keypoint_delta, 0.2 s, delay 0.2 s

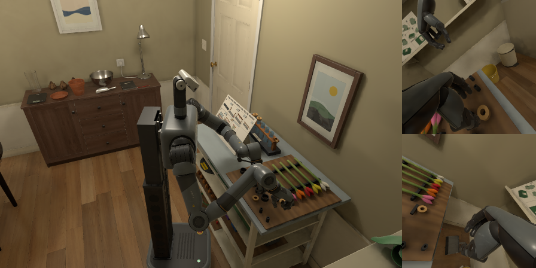R 376 974 841, -2 100 0, 100 2 -2, 25, tips 17 26 123, 25 67 125, 6 68 125, -13 40 67. L 316 1080 1053, 0 100 0, -38 0 92, 49, tips 16 -14 124, 27 -80 125, 6 -79 125, -13 -41 66. Base. Camera 1186, 0 56 83, 100 0 0

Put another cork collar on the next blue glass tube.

R500500500t500500500i500500500m500501500r500500499 L500545501499499503503499495t500500500i500500500m500500500r500500500 B500500500
